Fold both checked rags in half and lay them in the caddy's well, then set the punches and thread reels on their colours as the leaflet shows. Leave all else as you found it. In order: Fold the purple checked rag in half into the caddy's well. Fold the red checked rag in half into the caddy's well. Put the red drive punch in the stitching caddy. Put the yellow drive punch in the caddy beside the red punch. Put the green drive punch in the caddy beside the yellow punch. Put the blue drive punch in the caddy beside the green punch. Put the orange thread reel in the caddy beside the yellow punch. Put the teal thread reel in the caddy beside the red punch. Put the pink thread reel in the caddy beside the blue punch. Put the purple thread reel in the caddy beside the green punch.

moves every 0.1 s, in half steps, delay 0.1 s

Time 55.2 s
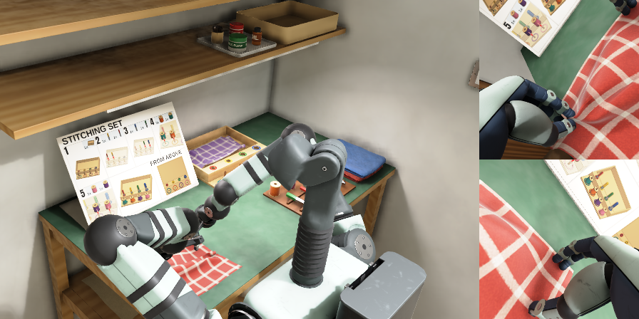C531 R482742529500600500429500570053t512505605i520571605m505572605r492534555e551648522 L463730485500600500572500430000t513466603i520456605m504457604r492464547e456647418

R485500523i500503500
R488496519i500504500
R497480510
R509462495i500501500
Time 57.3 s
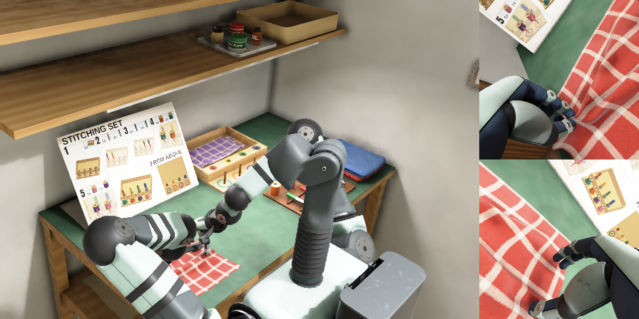C531 R490740520500600500429500570056t512505605i520574606m506574606r492534555e553643518 L462736486500600500572500430000t513466603i520456605m504458604r492464547e455650420

L501506497
Rm500501500
hold
hold
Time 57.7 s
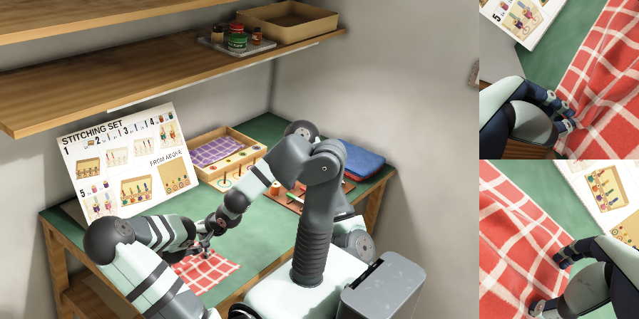C531 R490742520500600500429500570056t512505605i520574606m505573605r492534555e552644519 L462738485500600500572500430000t513466603i520456605m504458604r492464547e454651421

hold
Ri500499500m500498500
Rt500504500i500496500m500495500
Rt500507500i500492500m500491500
Rt500511500i500490500m500488500
Rt501511500i500489500m500488500
Rt501510500i500489500m500488500
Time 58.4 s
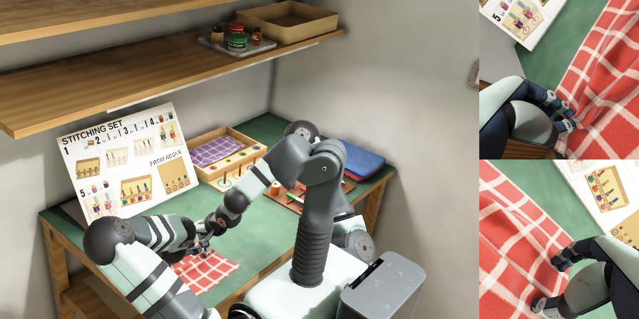C531 R490742520500600500429500570043t512510605i520565606m506567605r492534555e552644519 L462738485500600500572500430000t513466603i520456605m504458604r492464547e454651421

Rt501510500i500494500m500495500
Rt500510500i500495500m500494500
Rt501509498i499492498m499494498
Rt503527491i498482495m499485495r500500498
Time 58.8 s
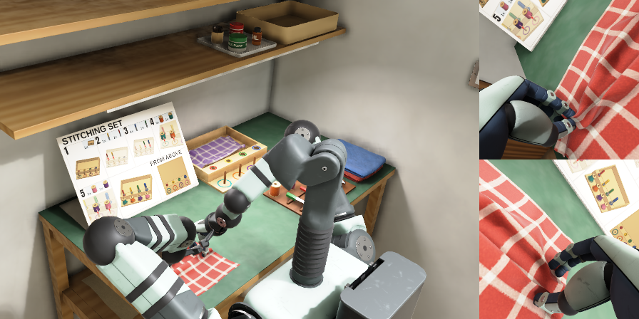C531 R490741520500600500429500570030t512516605i520559606m506558605r492534555e552644519 L462738485500600500572500430000t513466603i520456605m504458604r492464547e454651421

Rt505540481i497476491m499479491
Rt504533484m499484493r500500497
Rt502515493i498490496m499492497 L502498499
R501500497t500508497i498493498m500496499r500500498
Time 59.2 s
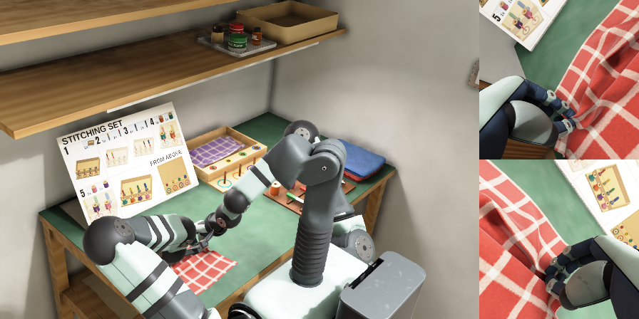C531 R490742520500600500429500570000t515537599i520545603m504542600r492534553e552644519 L462738486500600500572500430000t513466603i520456605m504458604r492464547e454651421

Rt500502500i498495499m501501502r500500498
Rt499499501i499495500m501502503r500500498
Rt499497502i499496500m500503503r500500498
R501498497t499496502i500497500r500501498
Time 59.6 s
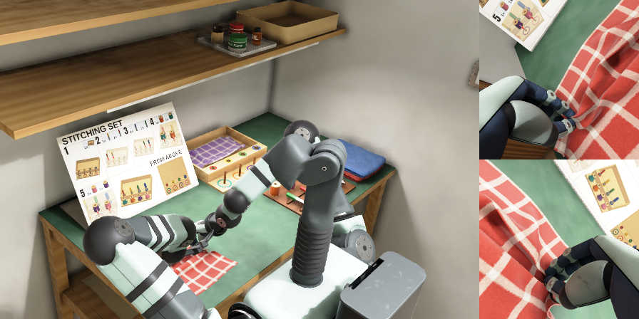C531 R490742520500600500429500570000t514536601i519544604m505543602r492534550e552644519 L462738486500600500572500430000t513466603i520456605m504458604r492464547e454651421

R501496497t499500501i500497500m500499501r500501498
Rt500504499i499495499m500497499
R502496499t500506498r500501498
R502492499i499495498m500497499 L502494499
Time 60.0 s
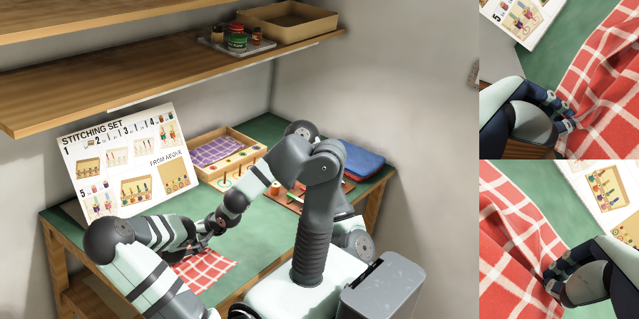C531 R490741520500600500429500570000t513535602i519542604m505542603r491535548e552644519 L462738486500600500572500430000t513466603i520456605m504458604r492464547e455651421

R502484499r500501499 L502486499
R501470497t501505499 L502474499e498496490
R501458497m500498499 L502468499
R501454497t501506498e527486498 L504468499
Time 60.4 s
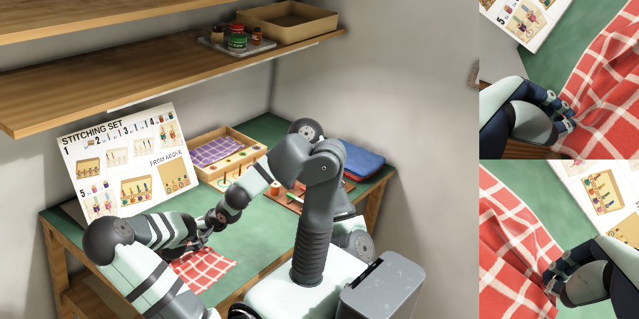C531 R490737520500600500429500570000t513535602i520541604m505541603r491536547e554642518 L462734486500600500572500430000t513466603i520456605m504458604r492464547e455650420

R501460497t500496502i500501501m500502502r500498509e523490500 L504474499
R502478499t500499502i500498500m500499502e511494500 L502486499
R502492499i500500501m500500502r500499507e502496499
Rt500503501
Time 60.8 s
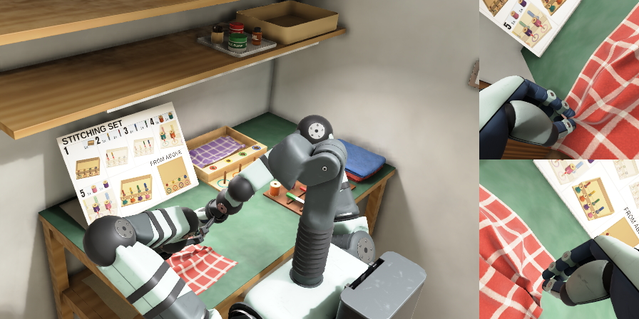C531 R490730520500600500429500570000t513533604i520541605m505542605r492534555e559639517 L463730486500600500572500430000t513466603i520456605m504458604r492464547e456648417

Rt500501500i499499500m500499500
Rt501507498i499496499m500497498r500500499
Rr500500497
Rt500504499i499498499m500498499 L502498499
Ri499498499r500500498
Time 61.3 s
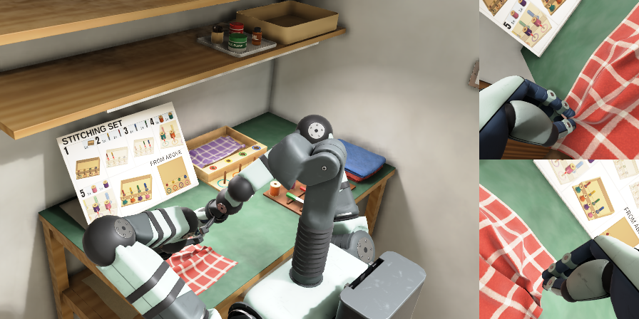C531 R490730520500600500429500570000t513535604i520541605m505541605r492534555e559639517 L462730486500600500572500430000t513466603i520456605m504458604r492464547e456648417

Rr500501498
Rm500498499
Rr500500499
Rt500501499i500501500m500501499r500499501
R502500499t500498500i500504500m500504500r500499503
Rt500497500i500505500m500505500r500499504
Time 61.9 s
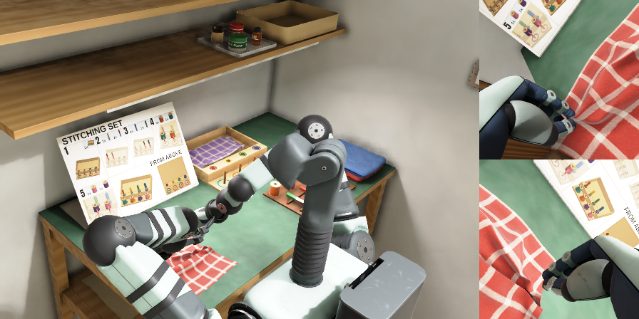C531 R490730520500600500429500570000t513535604i520542605m506542605r492534552e559639517 L462730486500600500572500430000t513466603i520456605m504458604r492464547e456648418

Rr500500503
Ri500502500
R503500497t500497500i500502500m500503500
Rt500497500i500503500m500503500
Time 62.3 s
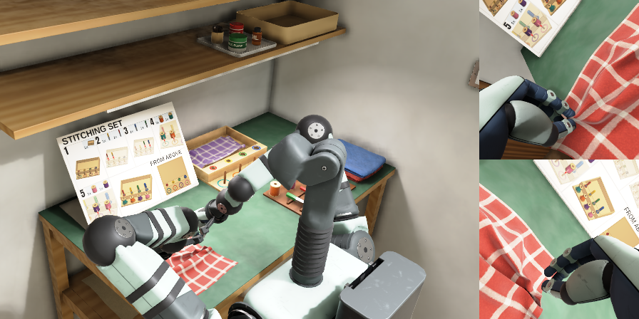C531 R490731520500600500429500570002t513532604i520547605m506547605r492534556e559639517 L462730486500600500572500430000t513466603i520456605m504458604r492464547e456648418

R504502499t500497500
R504502499t500496500i500504500m500504500
R504502499t500497500m500502500
R503502497t500495500i500505500m500505500
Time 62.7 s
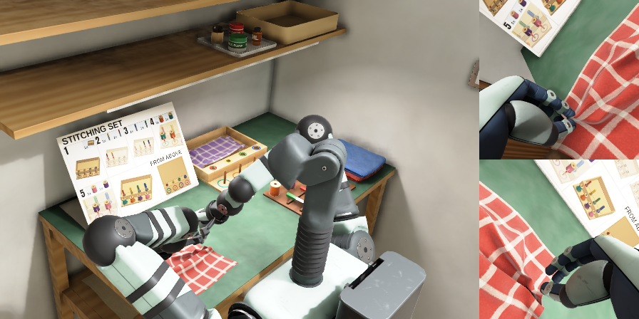C531 R490731520500600500429500570009t512529604i520550605m506550605r492534556e559639517 L462730486500600500572500430000t513466603i520456605m504458604r492464547e456648418

R503502497t500498500i500502500m500502500
R504502499t500495500i500504500m500505500
R504502499t500498500i500502500m500502500
R504502499t500495500i500505500m500505500
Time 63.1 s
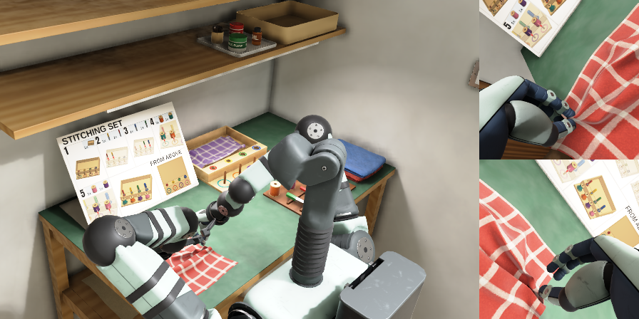C531 R491732519500600500429500570017t512525604i520554605m506554605r492534556e558639517 L462730486500600500572500430000t513466603i520456605m504458604r492464547e456648418

R504502499t500498500i500502500m500502500
R504502499t500495500i500505500m500505500
R503502497t500498500i500502500m500502500
R503502497t500495500i500505500m500505500
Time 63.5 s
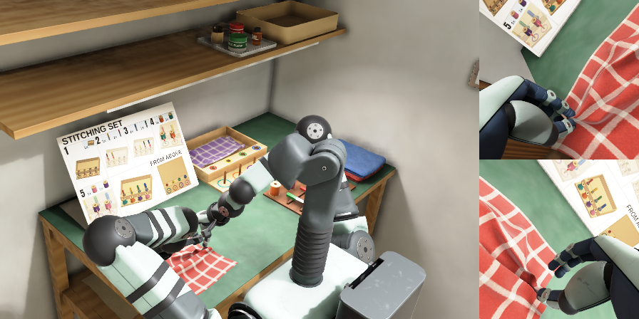C531 R491732519500600500429500570025t512521604i520558605m506558605r492534556e558639517 L462730486500600500572500430000t513466603i520456605m504458604r492464547e456648418

R504502499t500498500i500502500m500501500
R504502499t500495500i500504500m500504500
R504504499t501498500i500502500m500502500
R504512499t501495500i500504500m500505500
